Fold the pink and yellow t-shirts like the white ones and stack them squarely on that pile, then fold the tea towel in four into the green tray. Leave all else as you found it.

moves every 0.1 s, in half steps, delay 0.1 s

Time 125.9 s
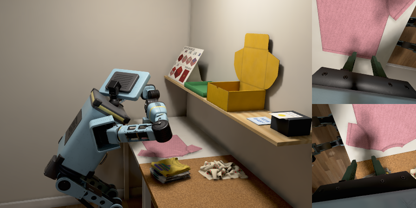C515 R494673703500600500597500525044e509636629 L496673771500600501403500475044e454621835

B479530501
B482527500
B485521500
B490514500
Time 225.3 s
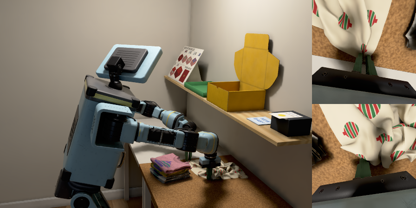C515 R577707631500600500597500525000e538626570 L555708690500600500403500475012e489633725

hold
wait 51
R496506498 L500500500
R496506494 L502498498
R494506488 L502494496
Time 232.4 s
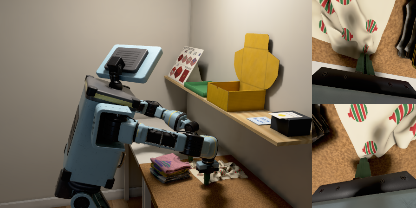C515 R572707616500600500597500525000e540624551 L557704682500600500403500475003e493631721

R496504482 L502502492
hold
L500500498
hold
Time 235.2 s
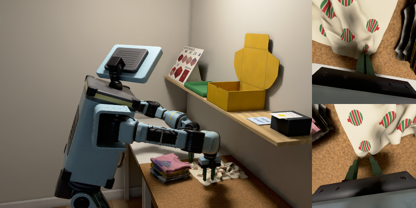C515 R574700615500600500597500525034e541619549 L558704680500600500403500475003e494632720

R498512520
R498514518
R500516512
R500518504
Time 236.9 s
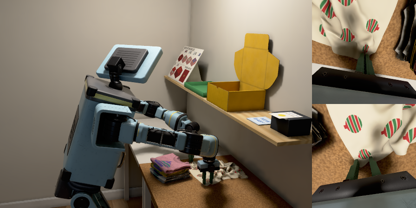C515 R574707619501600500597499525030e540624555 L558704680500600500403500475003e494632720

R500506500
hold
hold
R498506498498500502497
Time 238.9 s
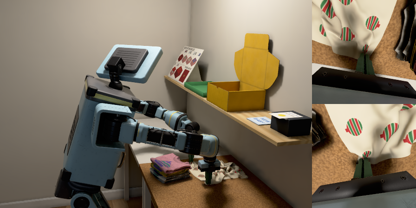C515 R575707619500600500597500525003e540624556 L558704680500600500403500475003e494632720

hold
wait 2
R498508498500500500500
hold
hold
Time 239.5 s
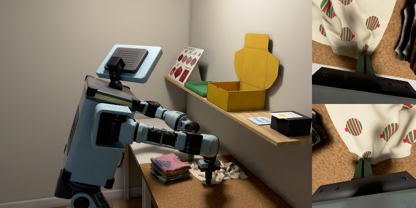C515 R575707619500600500597500525003e540624556 L558704680500600500403500475003e494632720

hold
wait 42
R498494498500500500500 L500488500500500498500
R496480496502500498500 L500476502502500496500
R498468498502500496500 L502466502502500494500
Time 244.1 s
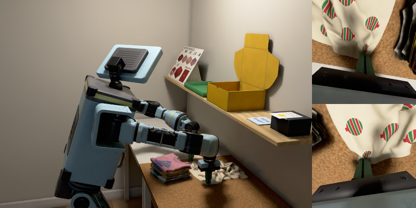C515 R574706619501600500597499525002e540623556 L558702680501600500403501475003e494631720

R500464498502500494495 L500464502502500494500
R500460498502500494500 L500462502502500494500
R500456498502500494500 L500460502502500492500
R500454498502500494500 L500456502502500492500
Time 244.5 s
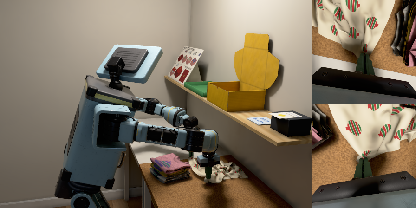C515 R574698619505600502597494525002e541619551 L558694681507600501403507475003e493628723

R500452498502500494500 L500454502504500490500e494472516
R500450498502500490500 L500450502504500488500e492470518
R500446498504500488500 L500450502504500488500e492474518
R500446500504500486500 L500448502504500488500e492476516
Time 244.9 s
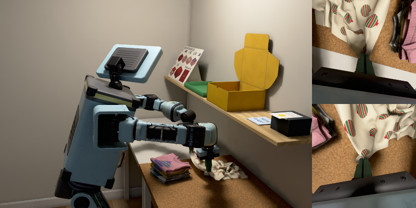C515 R574687618512599503596487525002e542612547 L558683681515599504404516476003e491622727

R502442500504500486500 L500444502504500486500e490474516
R502438500504500484500 L502440500504500484500
R502440498504500484500 L500442502504500486500
R502440500504500484500 L500440502504500486500
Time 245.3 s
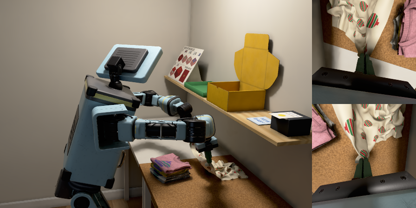C515 R574674618524597506594476524002e541604542 L558671681526596506407527476003e489617731

R502436500504500484500e496460484 L502436502504500484500
R502434500504500484500e494460484 L502438500504500484500
R502434502506500484500e494466486 L502438500506500484500
R504432502506500484500e492464484 L502434500506500484500
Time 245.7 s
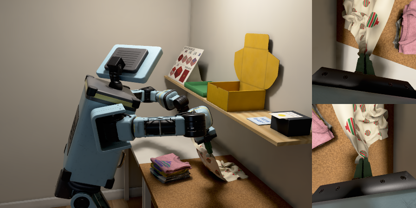C515 R575659618535593509590464523002e540597539 L558657681537592509411538477003e487611734

R504434500504500484500 L502436500504500484500
R504430502504500482500 L504432502504500484500
R502434502504500484500 L502436502506500484500
R502432500506500484500 L502434500506500484500
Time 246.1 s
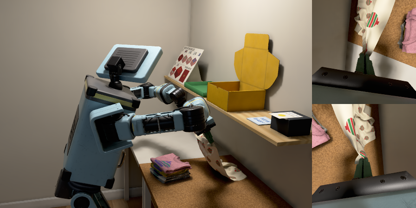C515 R576645618547588512585452522002e539589536 L559643682548587512416550478003e486605735

R502432500506500482500 L502436500504500484500e494468504
R502434500504500482500 L502436500504500484500
R502434502504500484500 L502436502506500484500
R504434502504500484500e488468492 L504436502504500484500
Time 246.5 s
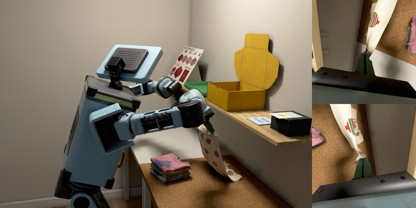C515 R576630618558580515578440520002e537583533 L559628682559579515423561480003e485599736

R504438500504500486500e488470492 L504438502504500486500
R504438500504500486500e488470496 L502440500504500488500
R504440500504500486500 L502442500504500488500
R502440502504500488500 L502444500504500488500
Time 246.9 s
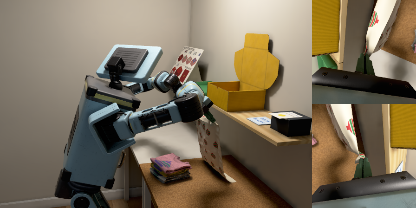C515 R577616619566573517571432519001e534577532 L560615682567573517430569482003e483593736

R502442502504500488500 L502444500504500488500
R502446500504500488500 L502448500504500488500
R504448500504500488500 L502448502502500488500
R502452500502500490500 L502454500502500490500
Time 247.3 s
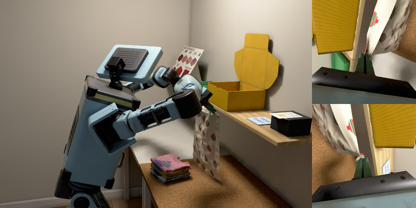C515 R577603619572566519564425517001e532572531 L560603682573566519436575484003e483589736

R502454500502500490500 L502454502504498490500e496476496
R502456502502500490500 L502458500504500492500e496478496
R502460500504500492500 L502460500502500492500e494480498
R502464500504500492500 L502466500502500492500e498486496
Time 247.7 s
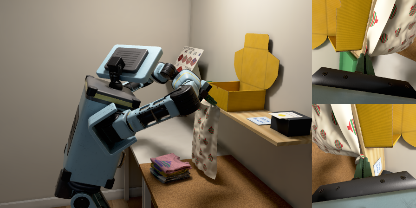C515 R577594619577561520559421516001e530569531 L560593682577560520442580485003e482585735

R502470500502500494500 L502472500502500494500e498490498
R500482502500500496500 L500482500
L500494500500500498500
R500502500
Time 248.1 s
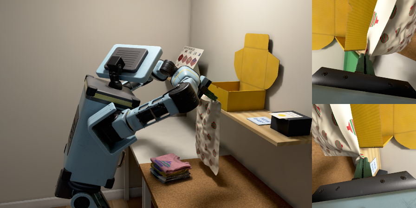C515 R577588619579557521556418515001e529567531 L561588682579557520445582486003e482582734

hold
hold
hold
hold
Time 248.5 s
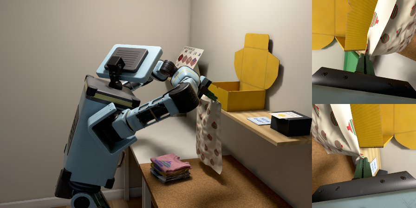C515 R577588619579558521556418515001e529567531 L561588682580557520445582486003e482582734

hold
hold
hold
hold
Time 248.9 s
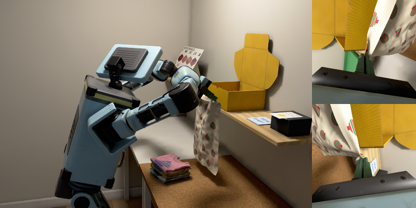C515 R577588619579558521556418515001e529567531 L561588682580557520445582486003e482582734

hold
hold
hold
hold
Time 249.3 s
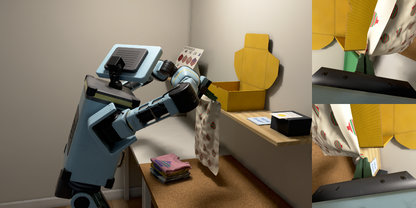C515 R577588619579558521556418515001e529567531 L561588682580557520445582486003e482582734

hold
hold
hold
hold
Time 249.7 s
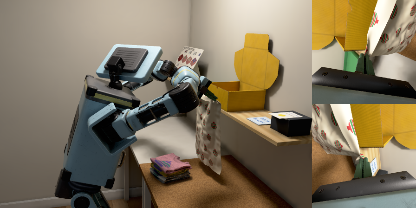C515 R577588619579558521556418515001e529567531 L561588682580557520445582486003e482582734

hold
hold
hold
hold
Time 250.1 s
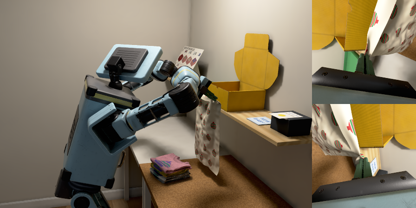C515 R577588619579558521556418515001e529567531 L561588682580557520445582486003e482582734

hold
hold
hold
hold
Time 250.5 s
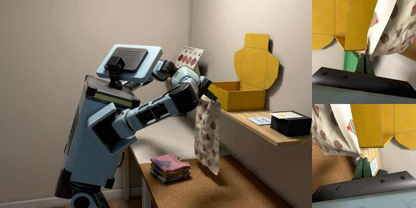C515 R577588619579558521556418515001e529567531 L561588682580557520445582486003e482582734

hold
hold
hold
hold
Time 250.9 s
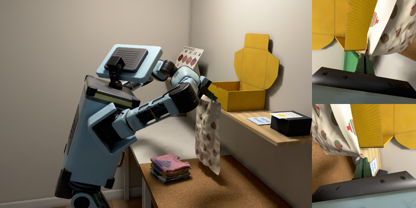C515 R577588619579558521556418515001e529567531 L561588682580557520445582486003e482582734

hold
hold
hold
hold
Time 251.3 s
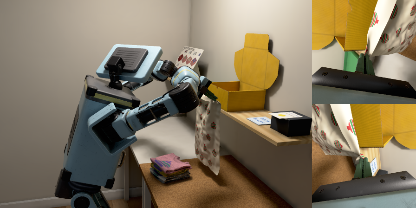C515 R577588619579558521556418515001e529567531 L561588682580557520445582486003e482582734

hold
hold
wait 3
R500500502 L500500498
R500500504 L500500496
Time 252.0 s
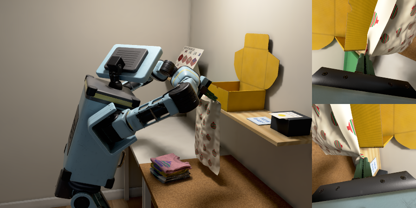C515 R577588619579558521556418515001e529567531 L561588682580557520445582486003e482582734

R500500506 L502500496
R498500504 L502500496
R498500502
hold
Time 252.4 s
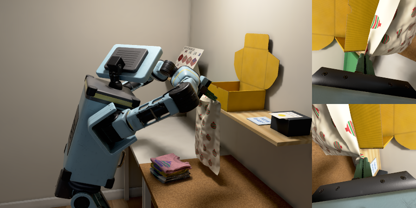C515 R577588620579558520556418515001e529566532 L561588681580557520445582486003e482582734

hold
hold
hold
hold
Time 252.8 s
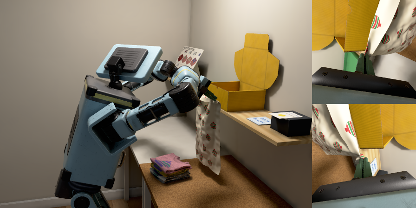C515 R577588620579558520556418515001e529566532 L561588681580557520445582486003e482582734

hold
hold
hold
hold
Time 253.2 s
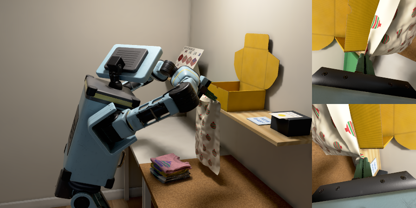C515 R577588620579558521556418515001e529566532 L561588681580557520445582486003e482582734

B500501500
B500502500
B500504500
B500506500
B500507500
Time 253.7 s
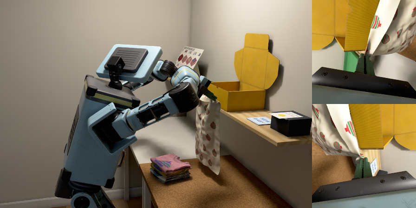C515 R577588621579558521556418515001e529566533 L561588682580557521445582486003e482582735

B500508500
B500509500
B500509500
B500509500
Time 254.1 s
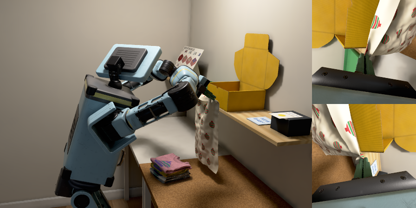C515 R576588624579558521556418515001e528566536 L560588685580557520445582486003e481582738

B500510500
B500510500
B500510500
B500509500
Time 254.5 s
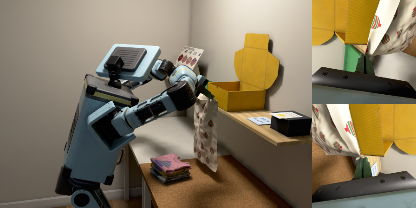C515 R575588628579558521556418515001e527566540 L559588689580557520445582486003e480582742

B500508500
B500507500
B500505500
B500504500
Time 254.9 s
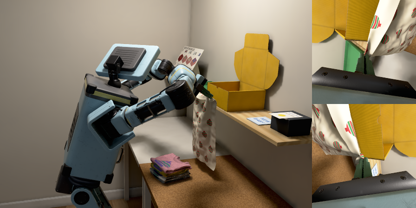C515 R574588632579558520556418515001e526566544 L558588693580557520445582486003e479582746

hold
hold
hold
hold
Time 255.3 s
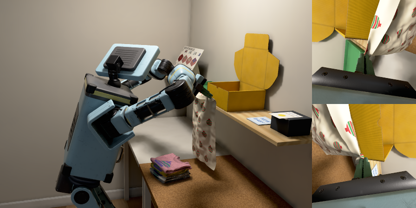C515 R574588633579558520556418515001e526566545 L558588694580557520445582486003e479582747

hold
hold
hold
hold
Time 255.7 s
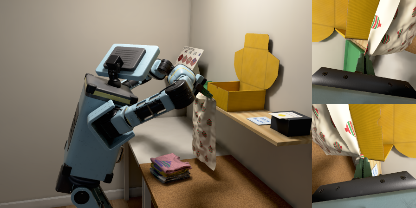C515 R574588633579558521556418515001e526566545 L558588694580557520445582486003e479582747

hold
hold
hold
hold
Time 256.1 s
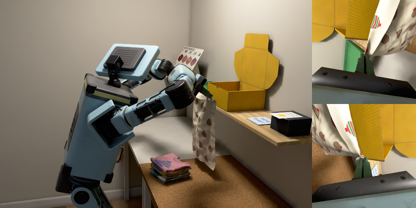C515 R574588633579558521556418515001e526566545 L558588694580557520445582486003e479582747

hold
hold
hold
hold
hold
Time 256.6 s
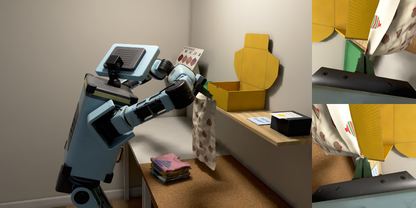C515 R574588633579558521556418515001e526566545 L558588694580557520445582486003e479582747

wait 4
R502482500 L502482500
R502462500 L504462502
R502446500 L504446502
R502442502 L504444502
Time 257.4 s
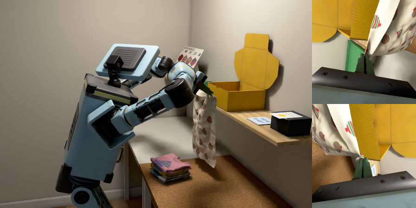C515 R574583633579558521556418515001e525565545 L558583694580557520445582486003e479580746

R504446502 L504448500
R504456500 L504456500
R502474500 L502474502
R500492500
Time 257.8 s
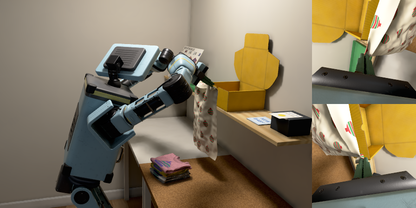C515 R575572633579558521556418515001e523561547 L559572694580557520445582486003e480575743

L502500500
hold
hold
hold
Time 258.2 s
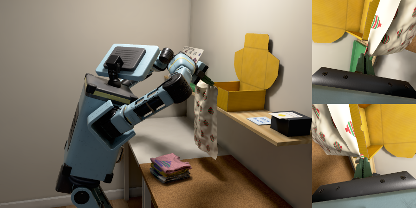C515 R575572633579558521556418515001e523561547 L559572694580557520445582486003e480575742

hold
R500498498
hold
hold
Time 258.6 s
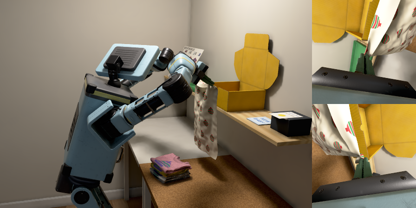C515 R575572633579558521556418515001e523561547 L559572694580557520445582486003e480575742

hold
hold
hold
hold
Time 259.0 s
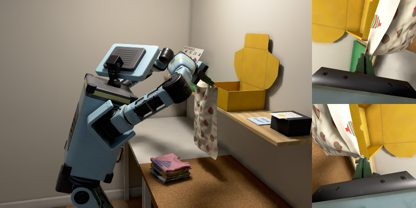C515 R575572633579558521556418515001e523561547 L559572694580557520445582486003e480575742

B495500500
B481501501
B466502501
B456503501
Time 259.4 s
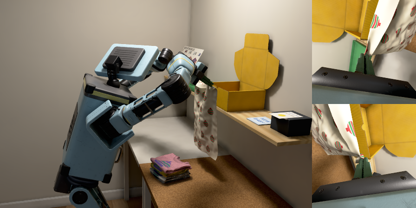C515 R572573632579558521556419515001e520561546 L556573694579558520444582485003e476575742

B456503501
L496498500 B465503502
L510506504500500502500 B482501501
L516508504 B496501500
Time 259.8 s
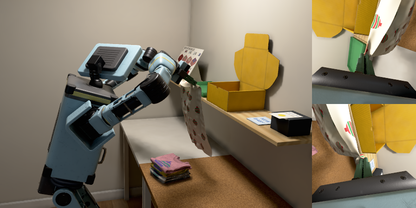C515 R551571629579557521555418515001e502561544 L535571691580556521446583485003e458575739

B502503500
B500507500
B497511500
B495514500
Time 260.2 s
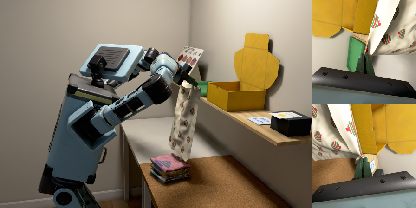C515 R553572631579558521556418515001e501561545 L537572692579558521444582486003e457575740

B494517500
B493520500
B493522500
B492525500
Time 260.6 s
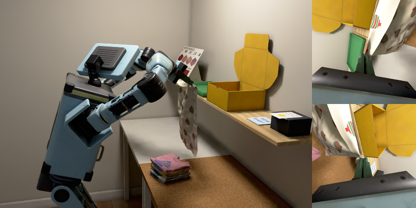C515 R548572638579558521556418515001e497561551 L532572700579557521445582485003e453575746

B491528500
B490530500
B490532500
B490534500
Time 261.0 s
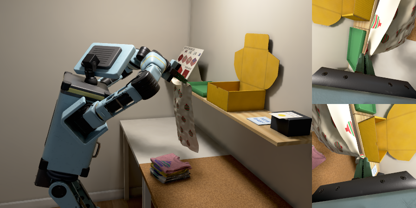C515 R541572649579558521556418515001e490561562 L525572711579557521445582485003e446575757

B489535499
R500500502 B488536499
B488538500
B488539500
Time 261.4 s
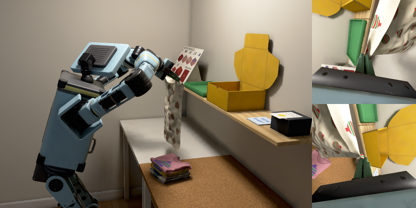C515 R532572663579558521556418515001e482561575 L516572724579557521445582486003e438575770

B488539500
B488539500
B488539500
B488538500
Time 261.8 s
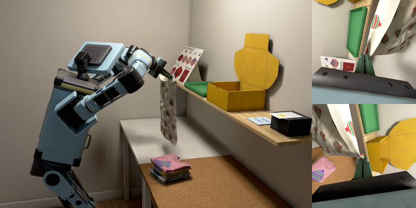C515 R523572678579558521556418515001e472561590 L507572740579557521445582486003e428575785

B488537500
B488536500
B489536500
B489534500
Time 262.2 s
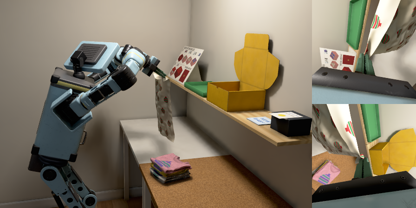C515 R514572693579558521556418515001e463561605 L498572754579557521445582486003e419575800

B490532500
B491530500
B491528500
B492526499
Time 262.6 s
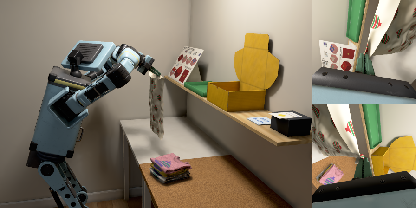C515 R506572705579558521556418515001e455561618 L490572767579557521445582486003e411575813

B493523499
B494520500
B494517501
B495514500
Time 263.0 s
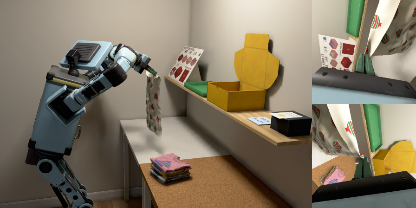C515 R501572714579558521556418515001e449561627 L485572775579557521445582486003e406575822

B496511500
B498508500
B499505500
hold
